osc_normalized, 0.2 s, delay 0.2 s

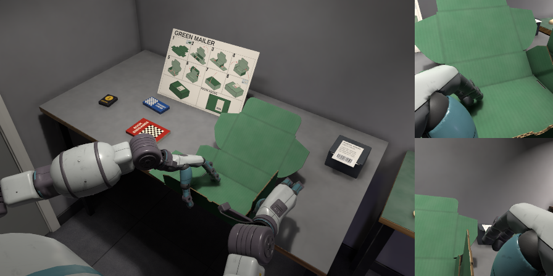R 682 -165 120, 59 31 -75, 80 -36 48, 88, tips 21 5 154, 30 114 155, 6 113 154. L 649 62 31, -2 -47 -88, -100 3 1, 119, tips 23 9 151, 30 -130 154, 6 -131 154. Base. Camera 51 -365 900, 62 43 -66, 58 -82 2

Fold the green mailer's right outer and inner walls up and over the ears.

[0.098, -0.015, -0.080, 0.200, 0.187, 0.023, -0.48, 0.006, -0.001, -0.001, 0.000, 0.000, 0.000, 0.000, 0.000, 0.000, 0.000, 0.000, 0.000, 0.000, 0.000, 0.000, -0.75, 0.000, 0.000, 0.000, 0.000, 0.000, 0.000, 0.000, 0.000, 0.000, 0.000, 0.000, 0.000]
